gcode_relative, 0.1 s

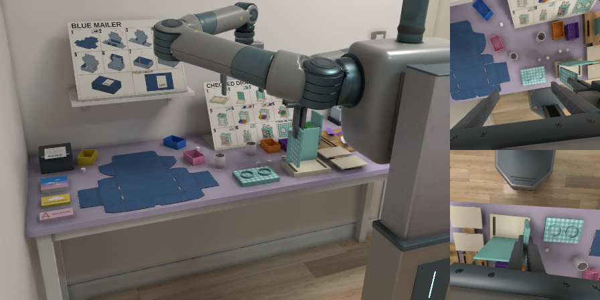R 494 54 165, 7 0 -100, 6 100 0, 9. L 545 258 337, 0 0 -100, 0 -100 0, 128. Base. Camera -877 820 762, 87 -30 -39, -33 -95 1

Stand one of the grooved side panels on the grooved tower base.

T1 G91 G1 X2.2 Y0.3 Z-3.8 A0.0 B0.0 C0.0 S0.0
